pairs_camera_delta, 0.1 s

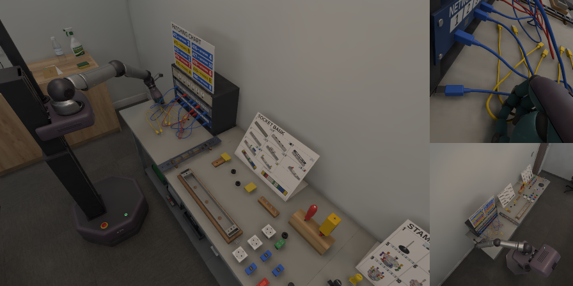R -408 -315 1804, 19 61 77, 48 63 -62, 0, tips 18 40 106, 19 54 108, 7 44 66, -10 41 59, -21 40 53. Base. Camera 1842, 2 -71 -70

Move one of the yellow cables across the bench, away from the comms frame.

position x=-12 y=-16 z=+1 rotation rx=+0.9 ry=-3.4 rz=-4.4 thumb thumb_x=+0 thumb_y=+4 thumb_z=-2 index index_x=+0 index_y=-4 index_z=-3 middle middle_x=+0 middle_y=+1 middle_z=-1 ring ring_x=+0 ring_y=+0 ring_z=+0 little little_x=+1 little_y=+0 little_z=+0
